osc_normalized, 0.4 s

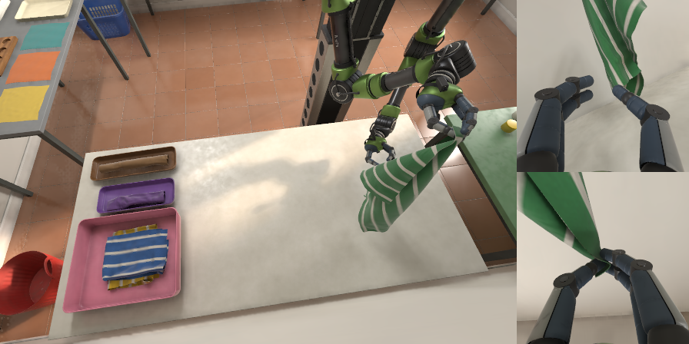R 601 -88 609, 98 -17 11, 13 94 32, 0, tips 0 -3 146, 12 4 147, -12 6 147. L 450 3 169, 92 -21 32, -2 -86 -50, 27, tips 0 23 146, 12 -21 146, -12 -21 146. Base. Camera 844 -563 1057, -44 6 -90, 16 99 -1

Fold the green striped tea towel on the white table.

[-0.005, 0.013, 0.030, -0.013, -0.013, 0.000, 1.00, 0.000, 0.000, 0.000, 0.000, 0.000, 0.000, 0.000, 0.000, 0.000, -0.007, -0.039, -0.017, 0.190, 0.029, 0.034, 0.57, 0.000, 0.000, 0.000, 0.000, 0.000, 0.000, 0.000, 0.000, 0.000, 0.000, 0.000, 0.000]
